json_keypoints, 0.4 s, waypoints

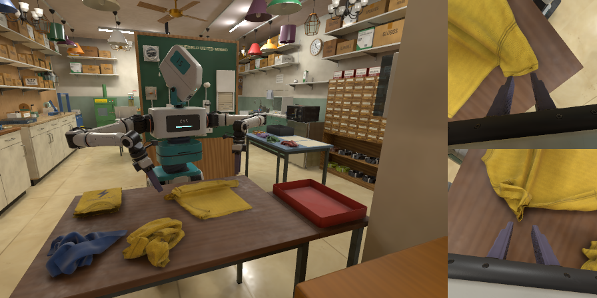R 394 -225 883, 0 38 -92, 100 6 3, 40. L 378 228 881, 0 -3 -100, -71 70 -2, 36. Base. Camera 1383 -437 1306, -84 48 -24, 50 87 0
{"right": {"points": [393.9, -270.7, 993.7, 364.7, -226.6, 881.9, 424.2, -223.0, 883.7]}, "left": {"points": [378.4, 231.1, 1000.8, 358.2, 247.5, 880.4, 398.1, 208.2, 881.4]}, "base": [0.0, 0.0, 0.000]}

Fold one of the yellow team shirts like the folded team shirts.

{"right": {"points": [457.5, -216.3, 1006.1, 427.9, -186.8, 890.1, 483.7, -177.6, 892.0]}, "left": {"points": [422.8, 217.8, 995.7, 397.5, 217.6, 875.1, 450.8, 200.5, 876.9]}}
